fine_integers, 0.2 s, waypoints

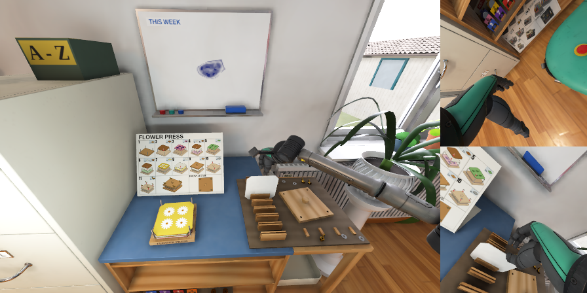R 630 -222 985, 15 -1 -99, 99 -2 15, 17, tips 15 31 125, 24 63 125, 7 62 125, -10 41 66, -21 39 60. L 50 374 457, -34 19 -92, -94 -2 34, 96, tips 15 12 123, 21 -106 124, 4 -106 125, -13 -107 122, -28 -104 102. Base. Head -3 26. Camera 119 -6 1392, 87 -5 -50, -6 -100 0
63043,-22157,98520,21601,21159,1563,1656,1476,3109,12481,2412,6291,12534,674,6239,12484,-965,4058,6588,-2111,3871,5987,4993,37437,45668,20836,-21216,-5799,9600,1504,1202,12308,2111,-10567,12423,401,-10621,12530,-1255,-10689,12155,-2815,-10437,10222,0,0,0,-586,4584

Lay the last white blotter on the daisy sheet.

63019,-22181,98383,21565,21154,1559,1679,1460,3113,12482,2412,6326,12538,676,6244,12481,-968,4064,6588,-2088,3863,5991,4996,37443,45666,20835,-21216,-5800,9600,1502,1196,12309,2112,-10563,12425,401,-10617,12531,-1257,-10692,12153,-2817,-10435,10223,12,16,2,-586,4585
